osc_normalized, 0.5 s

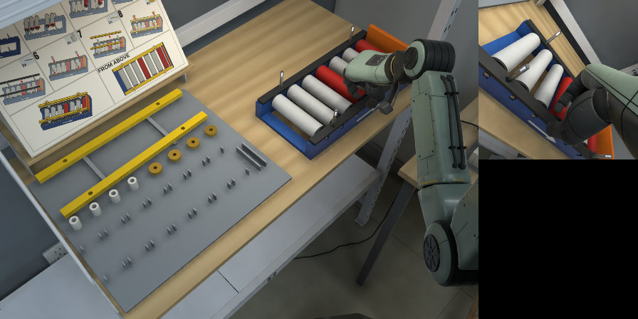R 534 1 79, 18 -22 -96, 82 57 3, 10, tips 20 36 149, 21 77 150, 8 54 76, -13 52 68. Base. Camera -195 378 855, 60 -7 -80, -12 -99 -1

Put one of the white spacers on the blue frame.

[-0.066, 0.461, 0.326, 0.065, 0.057, 0.017, 0.77, -0.001, -0.007, 0.000, 0.000, 0.000, 0.000, 0.000, -0.008, 0.068, 0.000, -0.022, 0.059, 0.000, 0.000, 0.000]
